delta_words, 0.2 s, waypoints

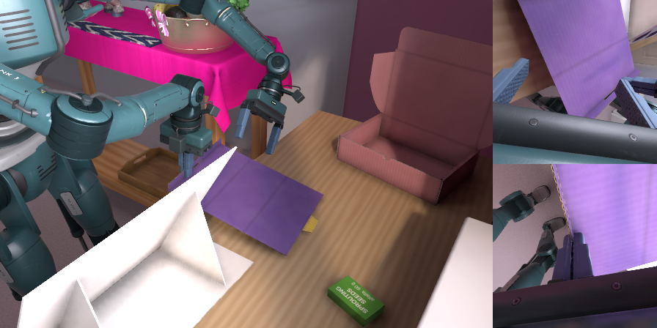R -140 586 888, -7 100 4, 89 9 -45, 1. L 24 566 993, -28 71 -65, -66 -63 -41, 110. Base. Camera 674, 0 54 84, 100 0 0

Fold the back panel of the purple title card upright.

R left 17 up 28 away 11 tipaway 1 ccw 2 tipleft 4 close 1 L left 2 down 3 away 5 ccw 3 tipleft 5 B500500500
